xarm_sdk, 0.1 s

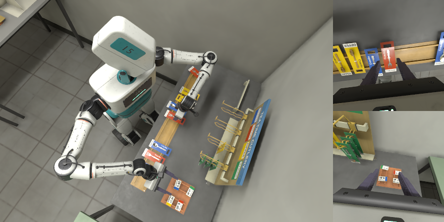R 609 -208 216, 67 22 -71, 31 -95 0, 73. L 333 153 73, -13 -4 -99, 30 -95 0, 60. Base. Camera 539 -263 1311, -21 29 -93, 72 69 5
right.set_servo_cartesian([609.1, -208.2, 215.5, -179.8, -44.9, 17.7])
right.set_gripper_position(487)
left.set_servo_cartesian([333.5, 153.0, 73.1, 179.9, 8.1, 17.4])
left.set_gripper_position(401)
base.move(0.0, 0.0, 0.0)

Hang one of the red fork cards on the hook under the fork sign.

right.set_servo_cartesian([606.8, -214.4, 215.5, -179.8, -44.9, 17.2])
left.set_servo_cartesian([334.8, 148.7, 73.1, 179.9, 8.2, 16.9])
base.move(0.0, 0.0, 0.8)
